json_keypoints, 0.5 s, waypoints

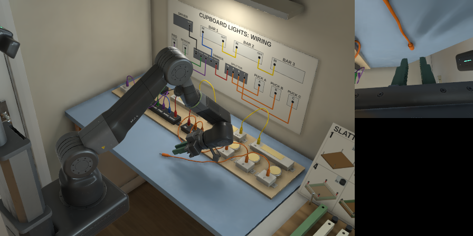R 477 -66 59, -34 74 -58, -91 -41 1, 21. Camera -469 -954 1233, 57 54 -61, 69 -72 1
{"arm": {"points": [517.9, -154.8, 129.3, 496.4, -57.6, 59.2, 458.5, -74.5, 59.7]}}

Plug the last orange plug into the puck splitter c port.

{"arm": {"points": [512.2, -115.3, 95.5, 484.8, -17.7, 28.1, 448.1, -36.8, 28.0]}}
